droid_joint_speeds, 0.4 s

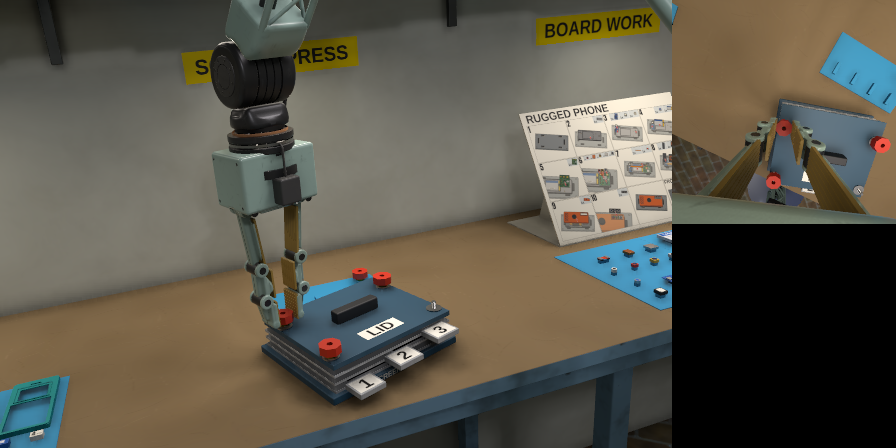R joints 69 34 107 0 39 1, 289 -683 894, 0 0 -100, -94 -34 0, 29. Torso joints 27. Base. Camera 442 106 1277, -29 -91 -31, -94 33 -9

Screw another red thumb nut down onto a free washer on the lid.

[0.00, 0.00, -0.01, -0.01, 0.01, 1.51, 0.85, 0.000, 0.000, 0.000, 0.000]
